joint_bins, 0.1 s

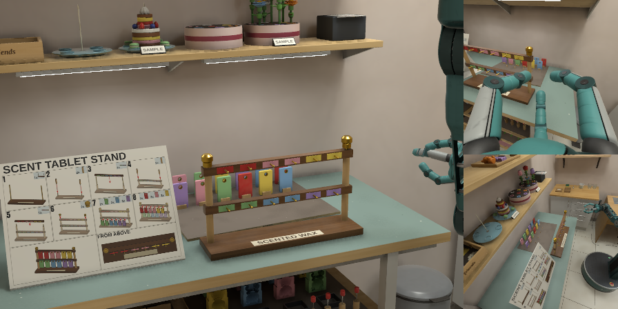R joints 63 10 88 109 -113 37, 445 -194 250, 96 28 -4, 24 -87 -44, 38, tips 0 -28 152, 23 14 153, -23 14 152. Torso joints 704. Base. Camera -701 700 667, 91 -31 -28, -33 -94 -3

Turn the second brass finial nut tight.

120 133 129 109 128 99 65 128 128 128 128 128 128 128 128 128 128 128 128 128
